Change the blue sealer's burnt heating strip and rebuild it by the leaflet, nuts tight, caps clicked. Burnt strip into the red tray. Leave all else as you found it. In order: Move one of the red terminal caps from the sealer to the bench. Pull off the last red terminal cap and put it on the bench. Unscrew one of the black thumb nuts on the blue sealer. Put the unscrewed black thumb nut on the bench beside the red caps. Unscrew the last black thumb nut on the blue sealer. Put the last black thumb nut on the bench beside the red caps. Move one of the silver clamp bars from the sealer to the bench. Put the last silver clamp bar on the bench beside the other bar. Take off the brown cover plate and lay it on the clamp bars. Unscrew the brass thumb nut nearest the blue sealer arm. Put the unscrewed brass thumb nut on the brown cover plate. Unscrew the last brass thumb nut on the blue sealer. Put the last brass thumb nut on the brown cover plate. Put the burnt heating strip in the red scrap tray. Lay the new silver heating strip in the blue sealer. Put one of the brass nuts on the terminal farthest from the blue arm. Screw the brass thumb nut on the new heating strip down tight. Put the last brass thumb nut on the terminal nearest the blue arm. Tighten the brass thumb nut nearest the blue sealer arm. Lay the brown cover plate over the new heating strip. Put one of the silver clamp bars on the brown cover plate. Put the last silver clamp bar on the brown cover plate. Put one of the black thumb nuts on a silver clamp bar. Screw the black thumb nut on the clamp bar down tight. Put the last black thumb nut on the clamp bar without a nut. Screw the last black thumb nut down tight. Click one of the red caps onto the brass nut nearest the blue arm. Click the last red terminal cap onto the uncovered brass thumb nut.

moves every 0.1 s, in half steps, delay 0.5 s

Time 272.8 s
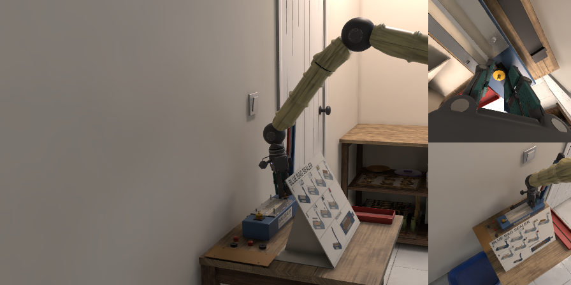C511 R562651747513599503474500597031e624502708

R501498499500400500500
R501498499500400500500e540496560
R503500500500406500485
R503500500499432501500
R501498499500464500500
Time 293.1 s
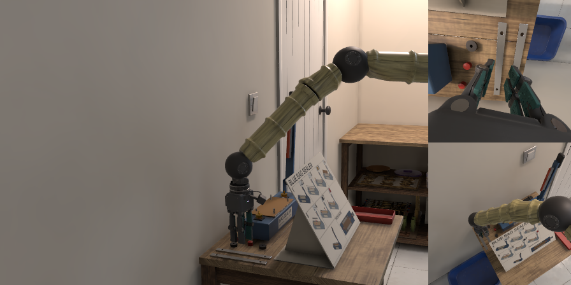C511 R517659647501600500444501417032e609526674

hold
hold
hold
R501510499
R501522499
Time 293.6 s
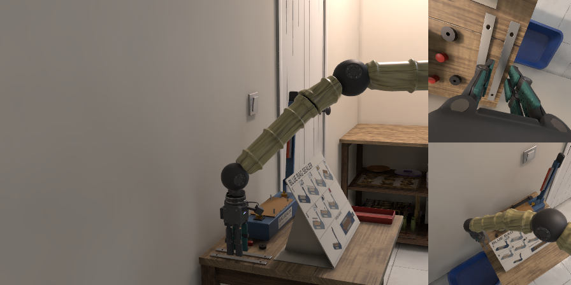C511 R514664640500600500459500409032e608536667

R501528499
R500522497
R501512499
R501502499
hold
R500498500500498500481
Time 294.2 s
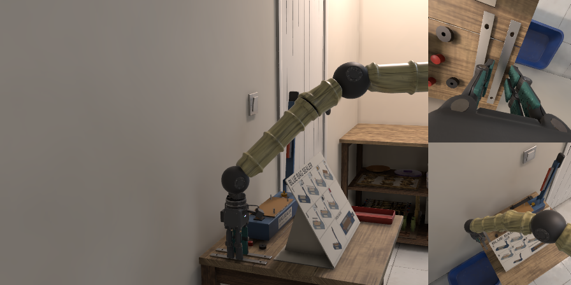C511 R514668640500600500459500409032e607538666

hold
hold
hold
hold
R501498499500500500494
hold
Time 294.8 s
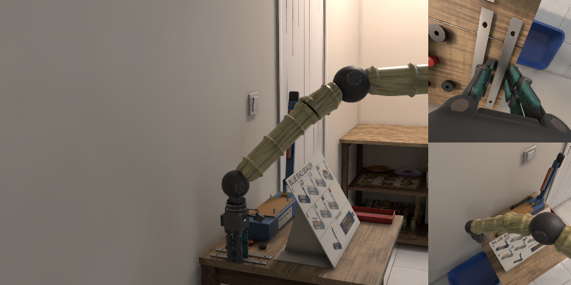C511 R514670639500600500459500409032e607541666

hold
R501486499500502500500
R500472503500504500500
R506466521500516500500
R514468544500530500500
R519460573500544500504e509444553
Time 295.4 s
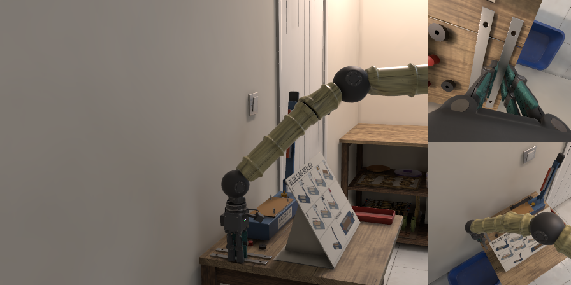C511 R514670639500600500459500409017e607541666

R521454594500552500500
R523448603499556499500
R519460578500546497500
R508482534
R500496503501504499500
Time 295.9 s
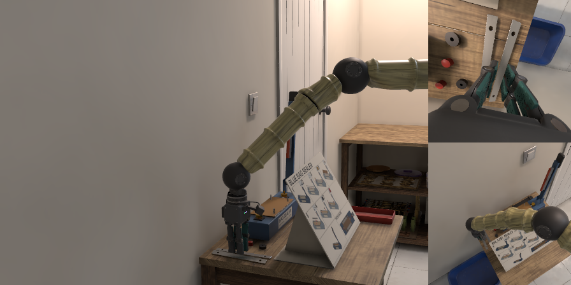C511 R515664644500600500448500415018e608533670

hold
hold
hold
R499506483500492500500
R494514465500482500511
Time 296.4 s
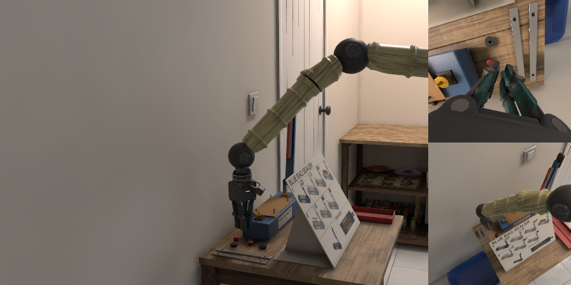C511 R520654665500600500419500442012e611519682

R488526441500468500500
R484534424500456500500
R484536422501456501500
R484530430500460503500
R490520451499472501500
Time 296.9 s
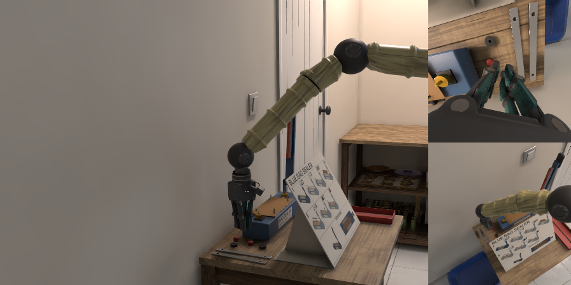C511 R519654664500600500420500440012e611520681

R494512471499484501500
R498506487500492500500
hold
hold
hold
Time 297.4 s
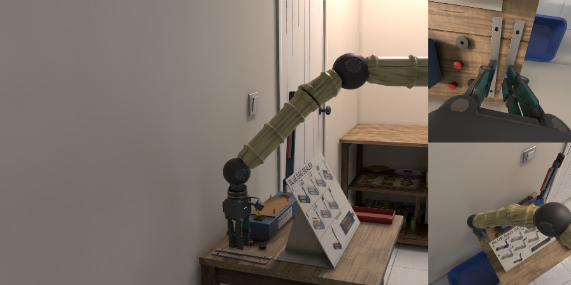C511 R515663645500600500447500415023e608532670

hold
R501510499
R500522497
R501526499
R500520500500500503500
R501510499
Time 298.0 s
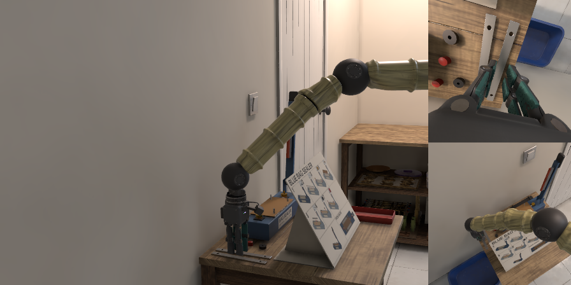C511 R514665641500600500453500411023e608535667

hold
hold
R500500500500500500489
hold
hold
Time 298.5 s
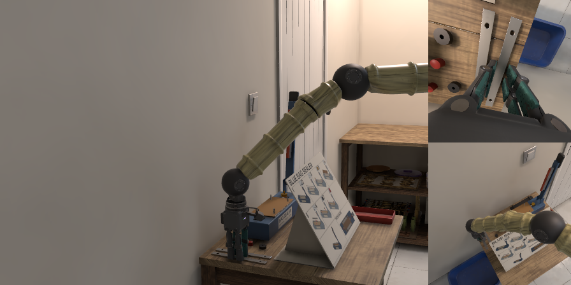C511 R514670641500600500453500412023e607539666

hold
hold
hold
hold
hold
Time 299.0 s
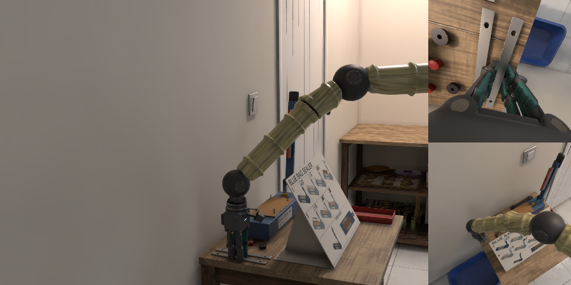C511 R514670641499600500453500412018e607539666

R500500497
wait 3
R500488500
R502474504500502500500e500482516
R506466521500514500500e503468527
R513464543500528500500
R517456568499540499500
R521450588499548499500
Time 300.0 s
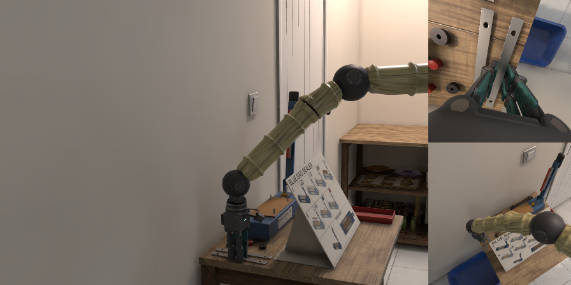C511 R514670641500600500453500412018e607540666

R522446599500552500500
R523446603501556499500
R523448603500558497500
R521452606501560499500e523452555
R522460608501560499500
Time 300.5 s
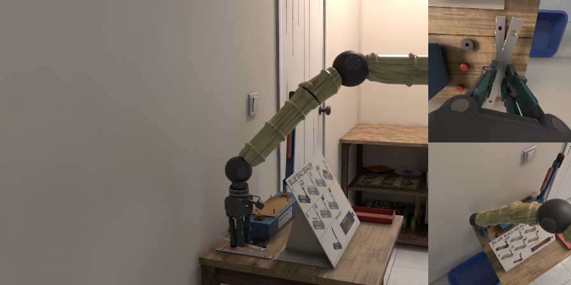C511 R517660653499600500433499425018e609529674

R525468610500560500500
R528476610500556500500
R532484609501554499500
R535494603501552499500e521488545
R537500594501548499500
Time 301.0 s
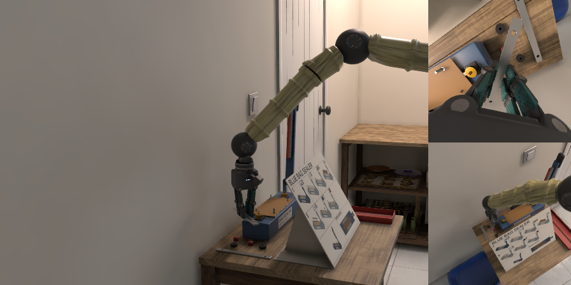C511 R523647682499600500404499472018e614512689

R531504573500536500500
R522502551500526500500
R515502532501518499500
R508500518503512500500
R505498510
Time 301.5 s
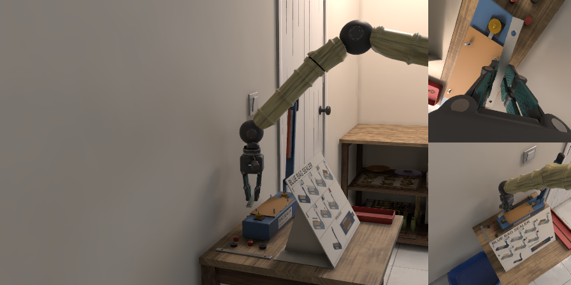C511 R531643712500600500403500524018e621505703

hold
hold
hold
hold
hold
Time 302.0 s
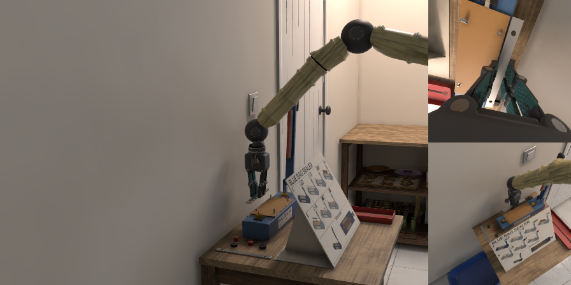C511 R536644724500600500410500543018e623504709

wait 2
R504498496
R508500494
R511500494
R511500494
R511500494
R511500494
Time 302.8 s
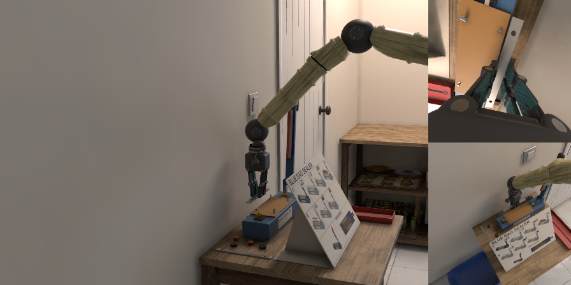C511 R536644724500600500410500543018e623504709

R510500495
R510502495
R510504495
R510504495
R505506497
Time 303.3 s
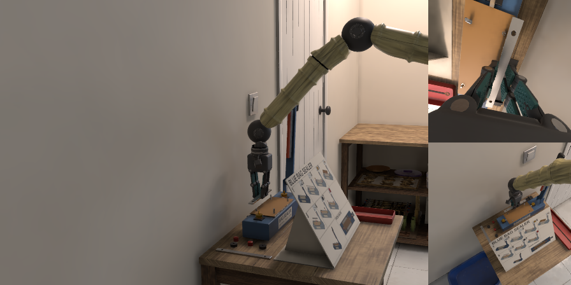C511 R538644723500600500410499543018e624502708

R503508497
R501510499
R500508500
R501508499
R501508499
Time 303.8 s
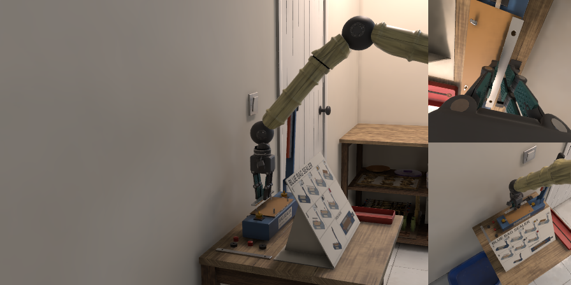C511 R541646721500600500410499543018e624501708

R501508499
R501508499
R501508499
R500508500
hold
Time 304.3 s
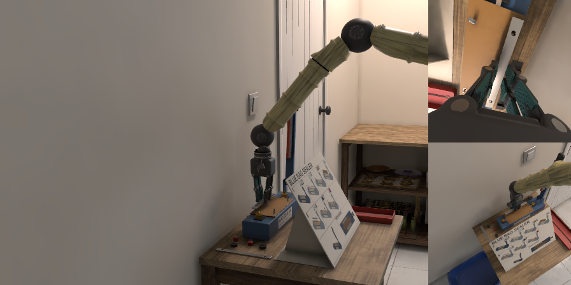C511 R541649721500600500410500543018e623503708

hold
hold
hold
hold
hold
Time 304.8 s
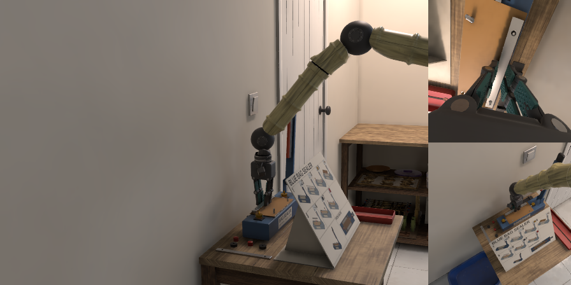C511 R541651721500600500410500543018e622506708

R500496497
hold
hold
R501498499500500500512
hold
hold
R501498499
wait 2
R501488496500496500500e505494510
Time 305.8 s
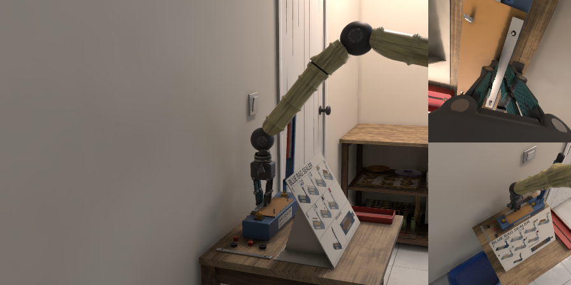C511 R541651721500600500410500543021e622506708

R498478487500490500500
R488476468500476500500
R478478443500464500500
R468478418500454500500
R463478403500446500503
R460480398500442500500
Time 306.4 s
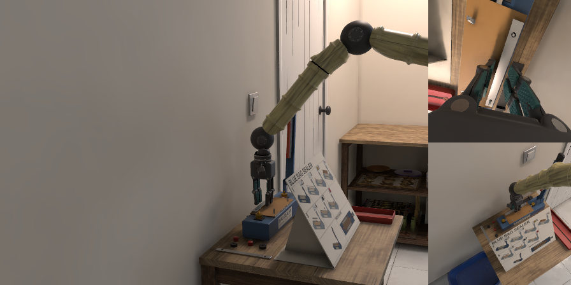C511 R541650721500600500409500541030e623505708

R460484395500438500500e482514463
R462498395500438500500e481526464
R465514394500436500500
R470534398500436500500
R474550400499438501500
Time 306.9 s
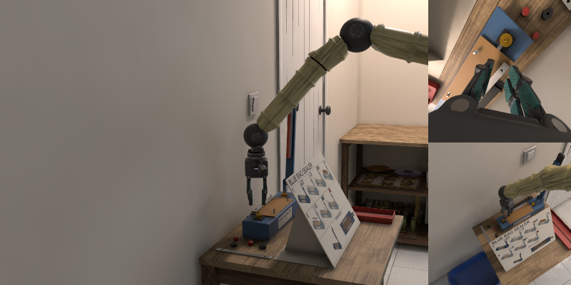C511 R533644701500600500400500501033e621503702

R480560405497440500500
R482562412499442501500
R486556429499450501500
R489544443499458501500
R495530461499472501500
